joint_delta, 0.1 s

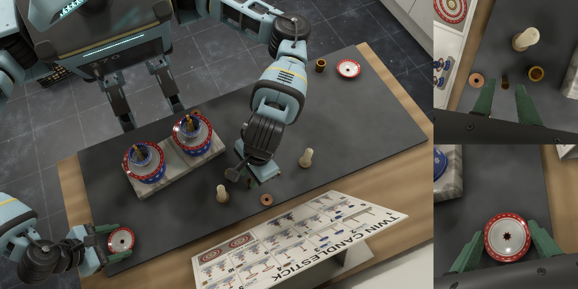R joints 124 35 -106 65 -41 68 -84, 617 -172 32, -11 63 -77, 98 18 0, 68. L joints 119 35 -79 79 -88 91 -36, 612 199 90, 4 -17 -99, -98 -18 -1, 32. Torso joints 342. Base. Camera 886 70 916, -43 9 -90, 37 92 -8

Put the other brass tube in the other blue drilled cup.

R506502500504500501503490 L491502499504493492501500 T496 B500500500
